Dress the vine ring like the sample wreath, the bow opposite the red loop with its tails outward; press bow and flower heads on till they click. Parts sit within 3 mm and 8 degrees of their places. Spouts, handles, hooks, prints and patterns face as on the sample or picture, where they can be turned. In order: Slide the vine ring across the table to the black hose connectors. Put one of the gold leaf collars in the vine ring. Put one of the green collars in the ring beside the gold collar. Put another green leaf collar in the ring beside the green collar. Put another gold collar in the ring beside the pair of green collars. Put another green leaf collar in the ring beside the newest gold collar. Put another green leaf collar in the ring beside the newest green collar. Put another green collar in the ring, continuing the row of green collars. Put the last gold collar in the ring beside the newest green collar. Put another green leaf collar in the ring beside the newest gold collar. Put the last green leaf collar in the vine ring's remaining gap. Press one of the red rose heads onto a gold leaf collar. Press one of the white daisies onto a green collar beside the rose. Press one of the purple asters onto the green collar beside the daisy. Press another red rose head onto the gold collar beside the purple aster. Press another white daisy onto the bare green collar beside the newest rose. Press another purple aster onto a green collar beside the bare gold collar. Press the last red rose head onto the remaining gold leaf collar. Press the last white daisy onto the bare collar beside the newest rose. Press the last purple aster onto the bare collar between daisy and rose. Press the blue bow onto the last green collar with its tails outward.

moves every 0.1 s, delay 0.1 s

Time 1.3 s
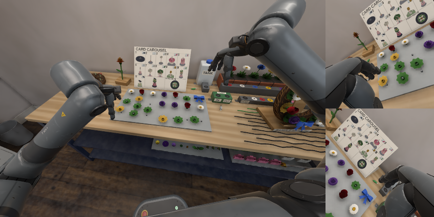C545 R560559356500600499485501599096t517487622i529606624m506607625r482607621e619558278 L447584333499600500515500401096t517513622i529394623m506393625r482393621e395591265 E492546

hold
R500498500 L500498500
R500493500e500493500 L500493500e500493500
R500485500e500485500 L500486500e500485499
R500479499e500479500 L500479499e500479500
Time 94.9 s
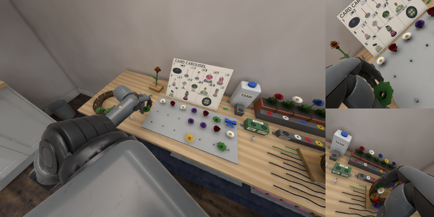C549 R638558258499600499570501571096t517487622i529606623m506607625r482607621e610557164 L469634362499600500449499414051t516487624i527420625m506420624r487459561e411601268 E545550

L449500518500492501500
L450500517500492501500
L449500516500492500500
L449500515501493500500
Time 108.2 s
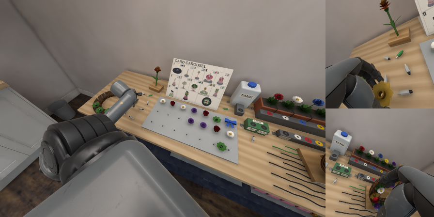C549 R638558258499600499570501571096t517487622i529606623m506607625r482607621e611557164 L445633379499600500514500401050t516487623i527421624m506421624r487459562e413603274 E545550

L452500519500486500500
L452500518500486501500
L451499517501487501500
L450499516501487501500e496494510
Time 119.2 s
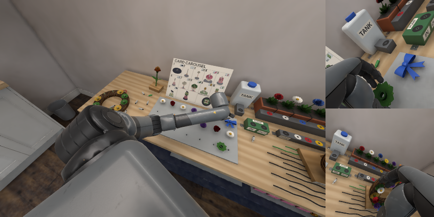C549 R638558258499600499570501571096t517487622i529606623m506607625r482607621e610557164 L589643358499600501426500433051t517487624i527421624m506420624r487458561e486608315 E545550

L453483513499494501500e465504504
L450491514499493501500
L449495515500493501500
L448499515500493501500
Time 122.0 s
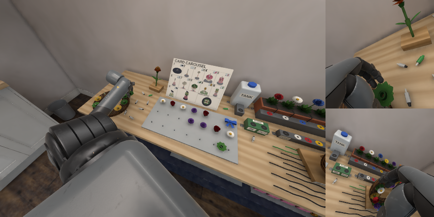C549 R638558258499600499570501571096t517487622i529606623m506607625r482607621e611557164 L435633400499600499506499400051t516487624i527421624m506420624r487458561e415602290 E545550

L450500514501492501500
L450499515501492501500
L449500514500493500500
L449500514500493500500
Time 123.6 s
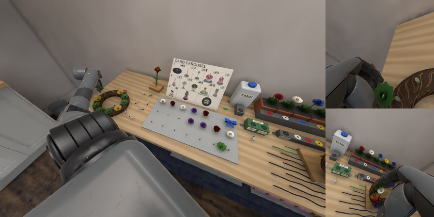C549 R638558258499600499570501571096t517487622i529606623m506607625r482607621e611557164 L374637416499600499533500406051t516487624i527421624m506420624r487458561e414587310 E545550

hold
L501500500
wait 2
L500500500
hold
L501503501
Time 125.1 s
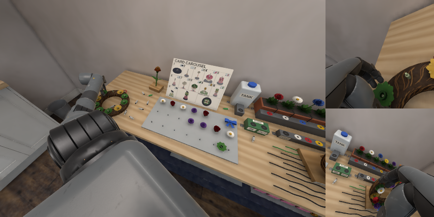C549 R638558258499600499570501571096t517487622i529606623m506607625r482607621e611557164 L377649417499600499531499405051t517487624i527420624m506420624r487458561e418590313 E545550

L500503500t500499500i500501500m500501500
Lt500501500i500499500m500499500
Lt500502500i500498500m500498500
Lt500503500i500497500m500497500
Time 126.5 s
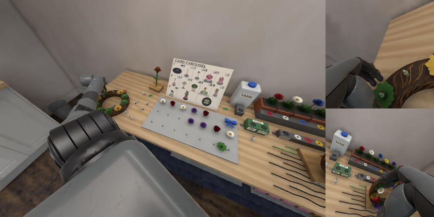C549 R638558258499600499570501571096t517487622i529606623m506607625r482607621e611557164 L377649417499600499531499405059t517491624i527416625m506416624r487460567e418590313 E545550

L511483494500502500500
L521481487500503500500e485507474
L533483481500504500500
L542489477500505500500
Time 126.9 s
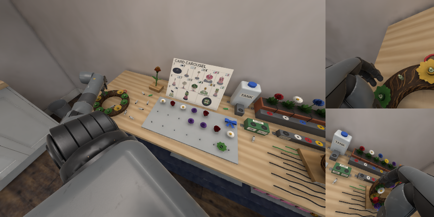C549 R638558258499600499570501571096t517487622i529606623m506607625r482607621e611557164 L384643414498600499528500404059t517491624i527416625m506416624r487460567e415592306 E545550

L546494475500506500500
L548497475499506500500
L548499475499507500500
L547500475500507499500t500502500i500498500m500498500
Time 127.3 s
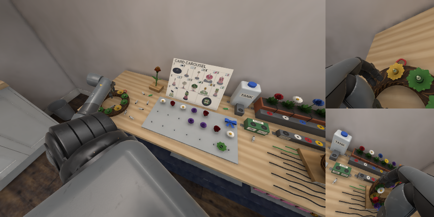C549 R638558258499600499570501571096t517487622i529606623m506607625r482607621e611557164 L404640404497600500520500402059t517491624i527416625m506416624r487460567e412598292 E545550

L548501475500507499500
L548500475499508499500
L549500475499508499500
L547501475499508500500
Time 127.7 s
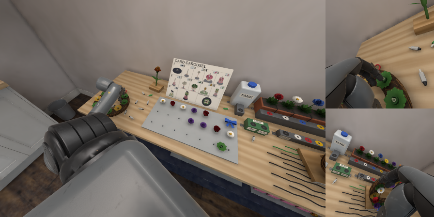C549 R638558258499600499570501571096t517487622i529606623m506607625r482607621e611557164 L427640392498600500508500400063t517493624i527414625m506414624r487460567e414604280 E545550

L548501475499508500500e502504485
L547500475500508500500
L547500475500509499500
L548500475499509499500
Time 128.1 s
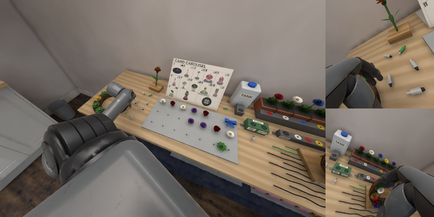C549 R638558258499600499570501571096t517487622i529606623m506607625r482607621e611557164 L448640381498600501495500400063t517493624i527414625m506414624r487460567e416606273 E545550

L548501475499509500500
L547501475500509500500
L547500475500509499500
L546500475499509499500
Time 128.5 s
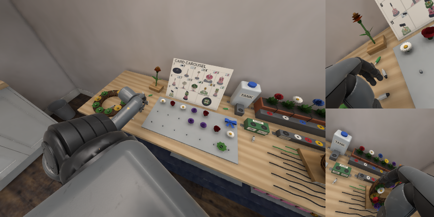C549 R638558258499600499570501571096t517487622i529606623m506607625r482607621e610557164 L466641371498600501484500401063t517493624i527414625m506414624r487460567e418608271 E545550

L547500475499509500500
L548500476500509500500e508505505
L547500476500508500500e508505506
L547500475500509500500
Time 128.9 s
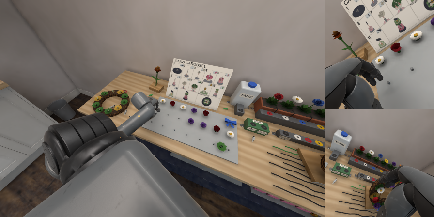C549 R638558258499600499570501571096t517487622i529606623m506607625r482607621e610557164 L486641361498600501471500404063t517493624i527414625m506414624r487460567e421610271 E545550

L547500475499509499500
L546500476499509499500
L547500475500509500500
L547501475500508500500
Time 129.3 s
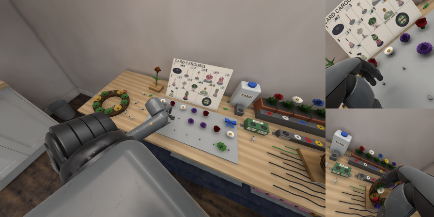C549 R638558258499600499570501571096t517487622i529606623m506607625r482607621e611557164 L510641349498600501457500410063t517493624i527414625m506414624r487460567e429615276 E545550

L546501476500508500500
L547500475499509499500
L547499475499508499500
L547500475500508500500
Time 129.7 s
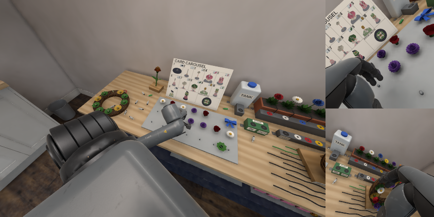C549 R638558258499600499570501571096t517487622i529606623m506607625r482607621e610557164 L528641339499600500447500415063t517493624i527414625m506414624r487460567e437618280 E545550

L547500476500508500500
L547500475500508499500
L547500475500507499500e533505510
L547500475499507500500e535503510
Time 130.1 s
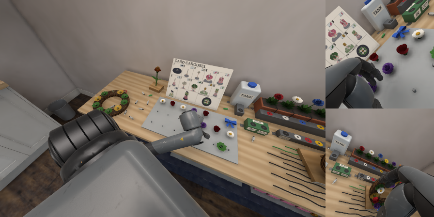C549 R638558258499600499570501571096t517487622i529606623m506607625r482607621e610557164 L549641329499600501438500422063t517493624i527414625m506414624r487460567e451622284 E545550

L547500476499507500500e536501509
L547502475500506499500e533497517
L546504475500506499500e531493525
L544507477500506500500e531491525
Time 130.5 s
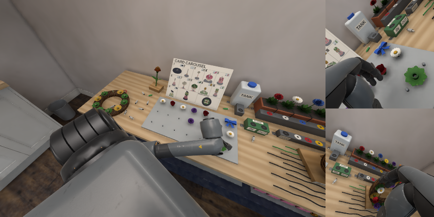C549 R638558258499600499570501571096t517487622i529606623m506607625r482607621e610557164 L572642317499600501430500429063t517493624i527414625m506414624r487460567e470621293 E545550

L538511480499505500500e527490522
L529514484499503499500e520492514
L518514491500502499500e511496506
L508512496
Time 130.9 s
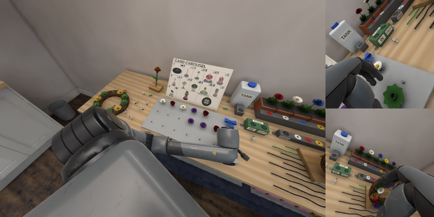C549 R638558258499600499570501571096t517487622i529606623m506607625r482607621e610557164 L585647310498600501426500433063t517493624i527414625m506414624r487460567e479618299 E545550

L502508499
hold
hold
hold
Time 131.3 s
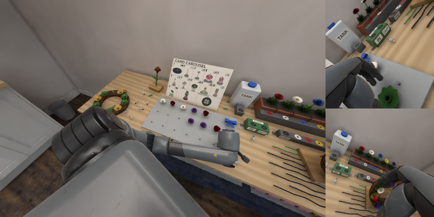C549 R638558258499600499570501571096t517487622i529606623m506607625r482607621e610557164 L586649310499600501426500433063t517493624i527414625m506414624r487460567e480618299 E545550

hold
hold
L499499499
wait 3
L500506500
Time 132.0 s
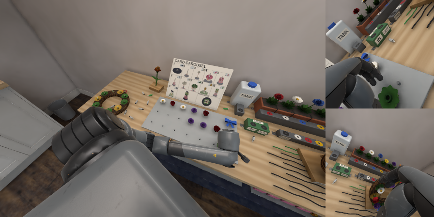C549 R638558258499600499570501571096t517487622i529606623m506607625r482607621e610557164 L586649309499600501426500433063t517493624i527414625m506414624r487460567e480618299 E545550

L500513500
L500515501
L500513500
L499509500
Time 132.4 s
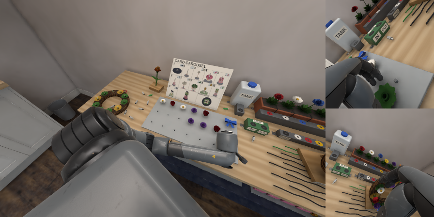C549 R638558258499600499570501571096t517487622i529606623m506607625r482607621e610557164 L586654310499600501426500433063t517493624i527414625m506414624r487460567e479618298 E545550

hold
hold
Lt500498500i500503500m500503500
Lt500492500i499505500m500505500
Lt500490500i499505500m500505500
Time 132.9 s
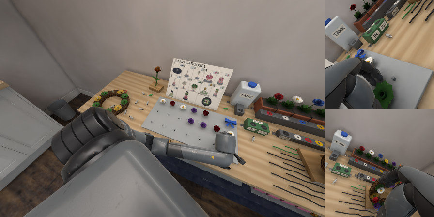C549 R638558258499600499570501571096t517487622i529606623m506607625r482607621e610557164 L585656309499600501426500433060t517492624i527415625m506415624r487460567e478618298 E545550

Lt500496500i499505500m500505500
Lt500497500i500505500m500505500
Lt500500499i500501500m500501500
Lt501496500r500500498
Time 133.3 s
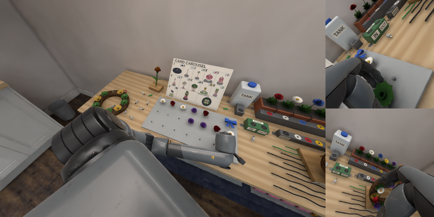C549 R638558258499600499570501571096t517487622i529606623m506607625r482607621e610557164 L585656309499600501426500433051t517488624i527420625m506420625r487460567e478618298 E545550

Lr500500497
Lt500495500i500502500m500501500
Lm500502500r500500497
Li500503500
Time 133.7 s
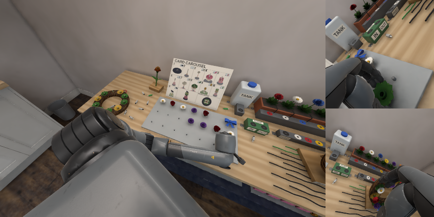C549 R638558258499600499570501571096t517487622i529606623m506607625r482607621e610557164 L586656309499600501426500433051t517486624i527419625m506419625r487460564e478618298 E545550

L500499500r500499498
L500494500
L500486500
L497477502500498500500
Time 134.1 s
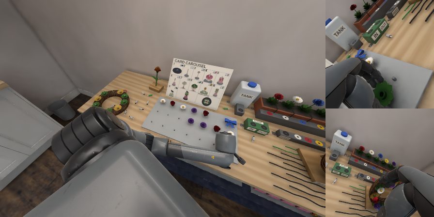C549 R638558258499600499570501571096t517487622i529606623m506607625r482607621e610557164 L585654309499600501426500433051t516487624i527419625m506419625r487459562e479618298 E545550

L491470505499497500500
L481466510500496500500
L471468517500496500500e483499508
L463475522500495500500e475500508
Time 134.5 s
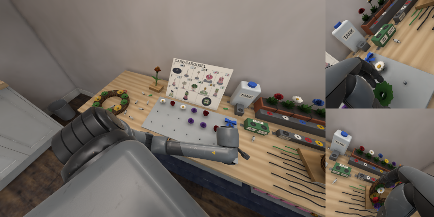C549 R638558258499600499570501571096t517487622i529606623m506607625r482607621e610557164 L581642312499600501429500430051t516487624i527419625m506420625r487459562e477618299 E545550

L457483525500494500500e468501505
L455490527500494501500
L455495527500494501500
L455498527500493500500
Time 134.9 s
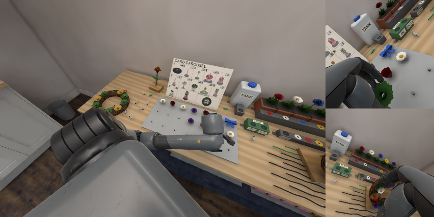C549 R638558258499600499570501571096t517487622i529606623m506607625r482607621e611557164 L564634322499600501435500424051t516487624i527419625m506420625r487459562e464618301 E545550

L455500526500493500500
L455501527500493501500
L454500527500493501500e463491495
L455500527501492500500e463490493
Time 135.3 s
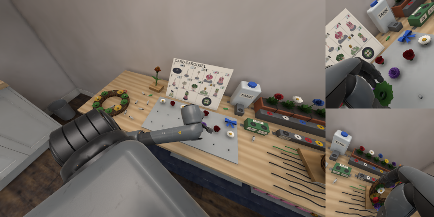C549 R638558258499600499570501571096t517487622i529606623m506607625r482607621e611557164 L541634335499600500444500417051t516487624i527419625m506420625r487459562e443616298 E545550

L455500527501492500500e466490490
L454500527500492501500e469489488
L455500527500492501500e472489487
L455501527500492500500e474489487
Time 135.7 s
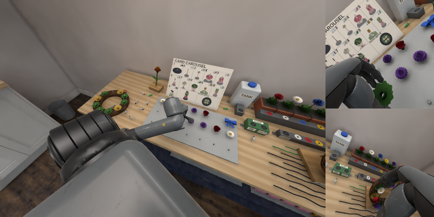C549 R638558258499600499570501571096t517487622i529606623m506607625r482607621e611557164 L524634345499600500453500412051t516487624i527419625m506420625r487459562e432613294 E545550

L455500527500492500500
L454500527501492501500
L454500527501491501500
L454500527500491500500
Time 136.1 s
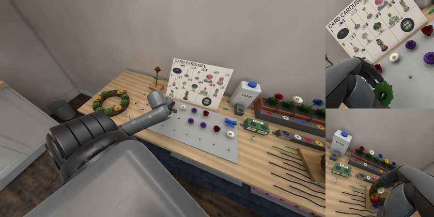C549 R638558258499600499570501571096t517487622i529606623m506607625r482607621e611557164 L504634357499600500463500407051t516487624i527419625m506420625r487459562e421608288 E545550

L455500526500492500500
L456500527500492500500
L455500527500491501500e490492495
L455500527501491501500e490491497
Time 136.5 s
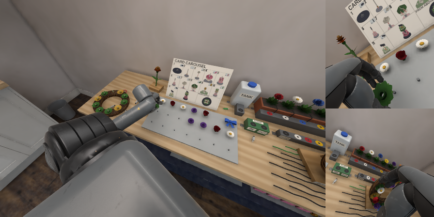C549 R638558258499600499570501571096t517487622i529606623m506607625r482607621e611557164 L484634369499600500475500403050t516487624i527419625m506420625r487459562e416605283 E545550

L455500527501492500500
L455500527500492500500
L455500527500492501500
L455500527500492501500
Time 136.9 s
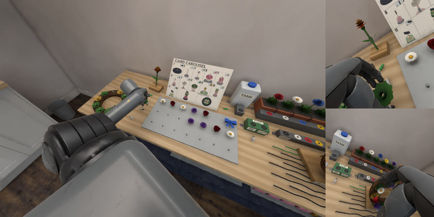C549 R638558258499600499570501571096t517487622i529606623m506607625r482607621e611557164 L462634382499600500489499401050t516487624i527419625m506420625r487459562e412601283 E545550

L455500526500492500500
L455499527501492500500
L455499527501492501500t502496500m500502499
L455500527501493501500e496492513
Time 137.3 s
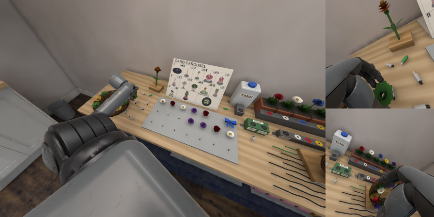C549 R638558258499600499570501571096t517487622i529606623m506607625r482607621e610557164 L444634392499600499500499400050t516487624i527419625m506420625r487459562e411600285 E545550

L455500527500493500500
L454499527500493500500
L455499527501493500500
L455501526501494501500t499496500
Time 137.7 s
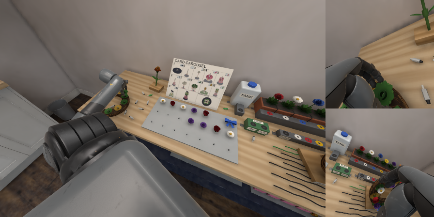C549 R638558258499600499570501571096t517487622i529606623m506607625r482607621e611557164 L424633404499600499510499401050t518487624i527419625m506420624r487459562e410596292 E545550

L455501527501494501500
L455501527500494500500
L457503526500495500500
L462505523501496501500
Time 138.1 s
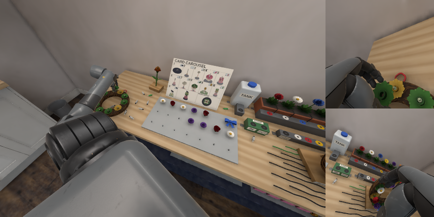C549 R638558258499600499570501571096t517487622i529606623m506607625r482607621e611557164 L404634415499600499519499402050t517487624i527420625m506420624r487459562e412592302 E545550

L470506518501496501500
L480507512
L489507507
L495505503500499501500
